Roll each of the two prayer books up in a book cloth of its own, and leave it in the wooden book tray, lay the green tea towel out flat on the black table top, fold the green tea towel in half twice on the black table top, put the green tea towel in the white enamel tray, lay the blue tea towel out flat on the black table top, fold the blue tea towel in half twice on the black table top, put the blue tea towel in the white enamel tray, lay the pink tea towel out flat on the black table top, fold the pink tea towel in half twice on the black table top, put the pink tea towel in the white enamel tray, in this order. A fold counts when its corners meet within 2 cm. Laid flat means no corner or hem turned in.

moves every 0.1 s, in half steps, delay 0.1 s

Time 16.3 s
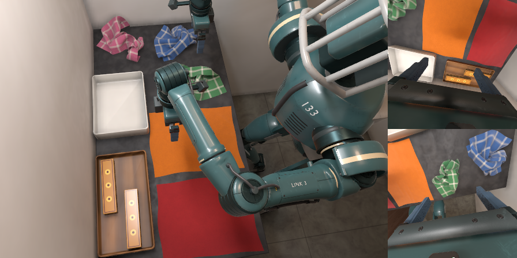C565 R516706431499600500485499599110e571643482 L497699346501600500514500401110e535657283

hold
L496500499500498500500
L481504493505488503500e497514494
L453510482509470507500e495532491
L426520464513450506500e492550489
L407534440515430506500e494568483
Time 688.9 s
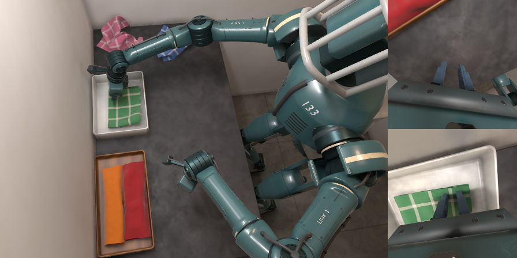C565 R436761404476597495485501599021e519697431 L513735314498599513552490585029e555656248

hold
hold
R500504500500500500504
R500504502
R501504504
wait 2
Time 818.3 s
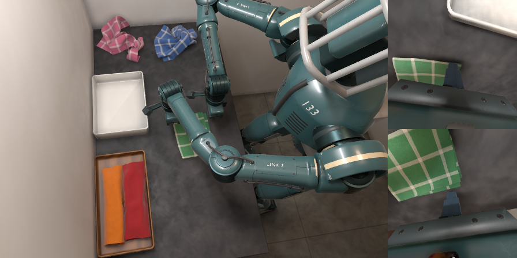C565 R530757383498600500485499599000e525682454 L496758377504600501485499599000e533691313

L499502504
R500500502
hold
hold
R498502500500500498500 L500502500
R498506500 L500506500
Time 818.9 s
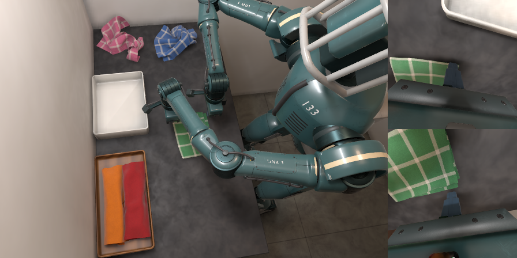C565 R530757384499600500485500599000e526682455 L496759377504600501485500599000e534691314

R500508500 L500508500498500500500
R500510500 L500510500
R500510498e495496497 L500510500500500502500
R500510498500500498500e498500498 L500510500500500502500
R498510500e500504500 L500510500
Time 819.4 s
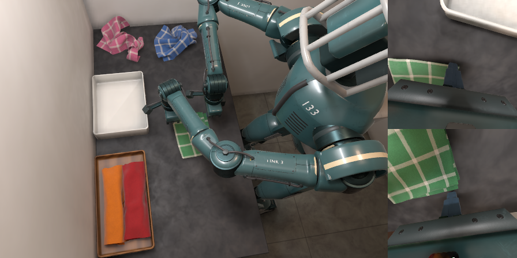C565 R530760383500600500485500599000e525682454 L496761377503600500485500599000e534693314

R498512502 L500510500
R500512500 L500512500500500502500
R500508498 L500510498
R498506500 L500508500
R498504500498500498500 L500506500
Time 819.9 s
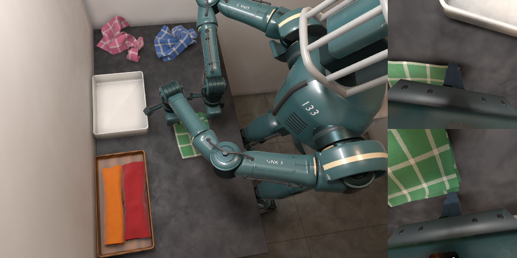C565 R530763383500600500485500599000e525684454 L496764377502600500485500599000e534694315

hold
R500502500
hold
R500500500
hold
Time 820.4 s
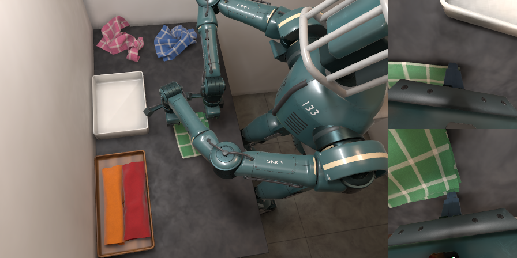C565 R530763383501600499485501599000e526684455 L496764377502600500485500599000e534694315

R500500500
R500502500 L500502500
R500504500 L500504500
R500504500 L500506500
R500504500
L500504500
R500504500
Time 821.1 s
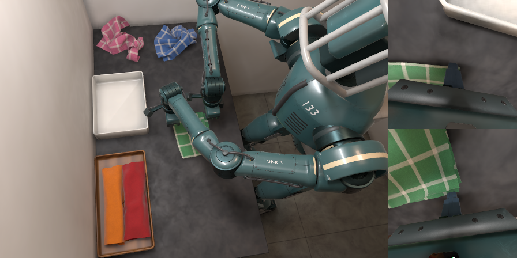C565 R530764383500600499485501599000e526684454 L496765377502600500485500599000e535694315

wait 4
R498504502
R497502505
R495502507
R493504507 L500502500498500500500
R493504505
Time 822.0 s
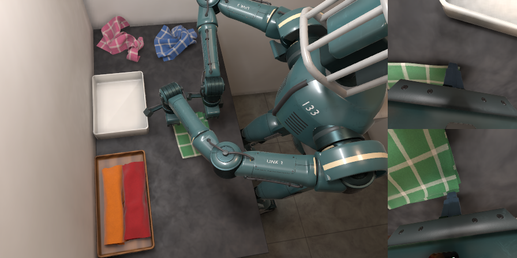C565 R529764384501600499485501599000e526684455 L496765377502600500485500599000e535694315

R493502507 L500504500
R495502507
R495504505
R497504505
hold
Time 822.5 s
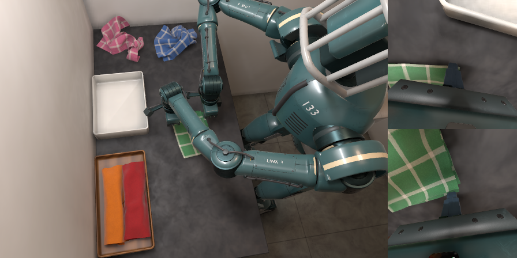C565 R528764385501600499485501599000e527684456 L496765377502600500485501599000e535694315

R498502502
hold
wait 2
R500496502 L500498500
R502490502 L500490500
R502484500 L500484500502500500500
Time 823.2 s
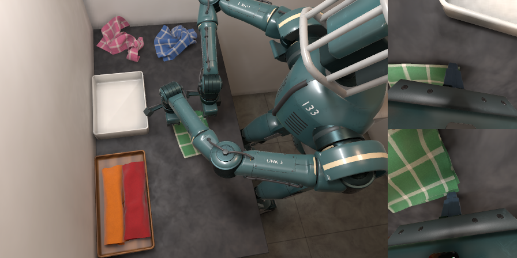C565 R528763386501600499485501599000e527683457 L496764377502600500485501599000e534694315

R502480500 L500480500
R500480500 L500480500
R500482500 L500480500
R500484502498500500500 L500482498500502500500
R499486504496500501510 L499484494
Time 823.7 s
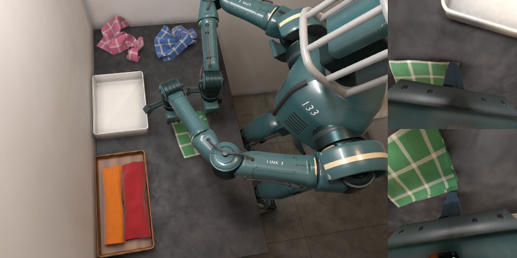C565 R528758386501600499485501599000e528681458 L496759377502600501486500599000e533691313

R495488507494500501507 L500484488500504500500
R493488509492500501508 L502484484500504500510
R493488511490500499500 L501484480500506500507
R494488515490500499505 L501484476500508498506
R490490515488500500500 L502484471500508498500
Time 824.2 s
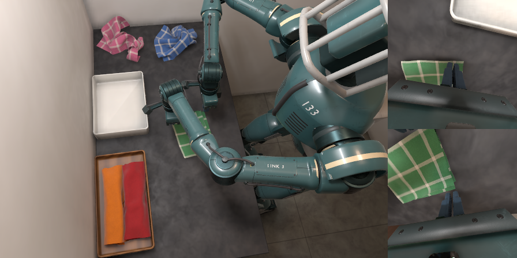C565 R526754389500600491485509598010e533680465 L496755372502600500491500600006e532689307

R488490518486500500504 L504486467500508500503
R488492518486500498500 L503486465502510500500
R488492518486500498504 L501486464502512498503
R488492518484500498500 L503488463500512498500
R488494518484500500504 L505488463500510500500
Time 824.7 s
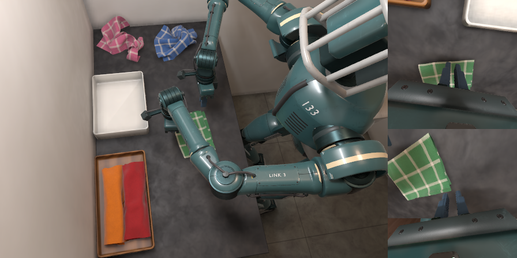C565 R523752394501597475485525596021e543679475 L497751362503600501501499600011e532687297

R488496516486498500500 L503490463500510500500
R488496514486498500503 L503492463500512498504
R487496512486500500500 L503492465500512498500
R489498512486500500500 L504492467500512500500
R489500510486500498500 L506494469500512500500
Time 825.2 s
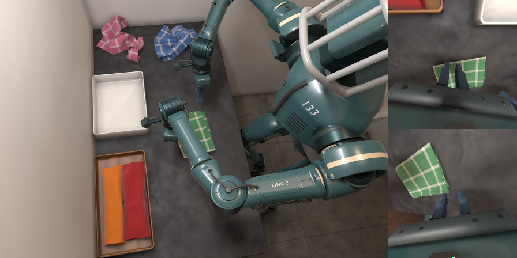C565 R520751398502593463484537591025e552679481 L498748352503600501512499599015e533685287

R487502508486498498505 L506496467500512500505
R487504506486498500500 L505496465500514500500
R487504506486498500500 L505496463500516500500
R486504504486498500500 L507498463500516500500
R486504504486498500504 L507498463500516500504
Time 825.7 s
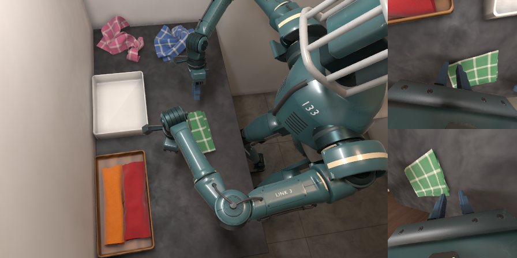C565 R516752399504587452483548586030e556680483 L500747344503600501524498597020e535684278

R485506506484498500500 L507496463500518500500
R485506506484498500500 L507496463500518500500
R486508504486498500500 L507498463500518498500
R486506502486498500504 L507498463500518498504
R486506504486498500500 L508498467500516500500
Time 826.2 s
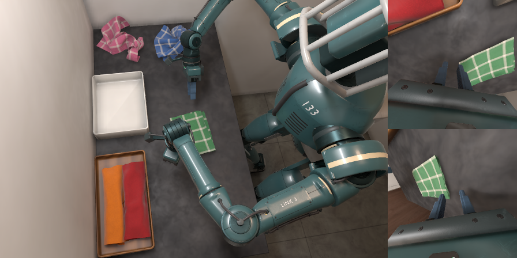C565 R512753400505579438481561577038e557682484 L502746333504600501542498591028e538683269

R486506504488498502500 L506498469500514500500
R488506502490498501500 L504498473500512500500
R490504501490498501500 L505498477500512500500
R492504503492500501500 L503498481500510500500
R494502503494500501503 L504498485500506500503
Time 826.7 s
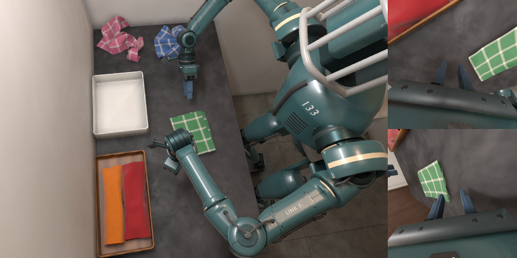C565 R509754401505573432479567571038e557683484 L504746327503600501551498586028e541682263

L503500492500504500500
L500500498
hold
hold
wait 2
R495502495500498498497
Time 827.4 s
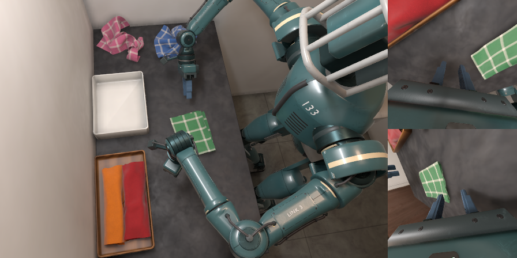C565 R509754401505572431479568570041e557684484 L504746326503600501552498585031e542682262

R488504487499498496496
R484504484499498494500e470500484
R481504482499496494497
R477504479499496494500
R476506475501496494500
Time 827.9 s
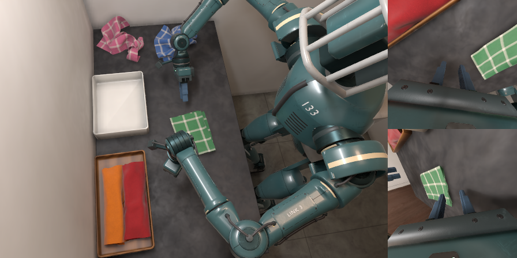C565 R504756396512571431481570569034e550685479 L504746326503600501553498585031e542682262

R474506475501496494500
R474504475499496494495
R477506477499496496500
R479506477499496496500
R483506480499496496500
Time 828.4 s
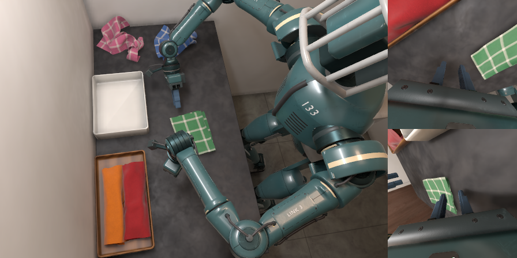C565 R498757389518570431481571568029e540688472 L504746326503600501552498585031e542682262

R485504482
R488504484500498498500
R490504485502498498497
R490506487502498500500
R490506487500498500500
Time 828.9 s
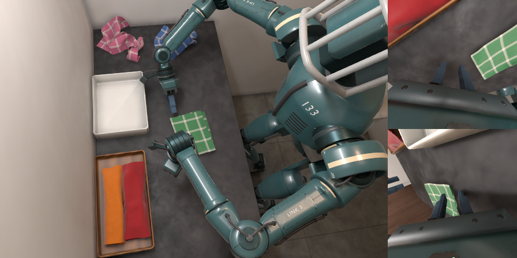C565 R495758385521571432481571568026e536689467 L504746326503600501552498585031e542682262

R492506487500496500500
R492504487
R492504489500498500500
R494506489500498500500
R497506490500498502500
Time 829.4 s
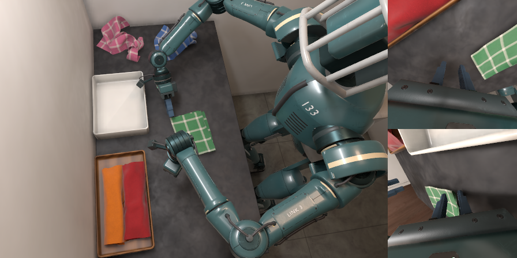C565 R493759382522570433479571567026e533691463 L504746326503600501552498585031e542682262

R495504493500498502497
R497502492
R497502494
hold
R500502498
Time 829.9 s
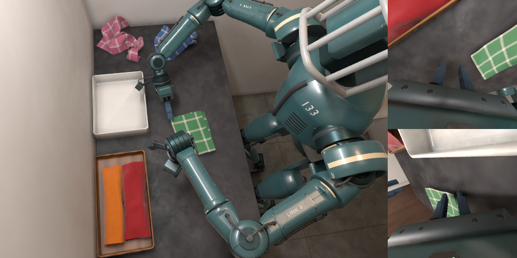C565 R492760381522571433478571567023e532691462 L504746326503600501552498585031e542682262

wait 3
R501500496
R501500492500498500500
R503500492
R503500492
R501500492
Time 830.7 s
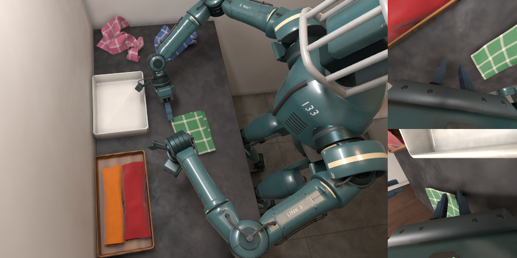C565 R492760379523571433478571567023e531692461 L504746326503600501552498585031e542682262

R501500492
R501498492
R503498492
R501500494
R501500496498500500500
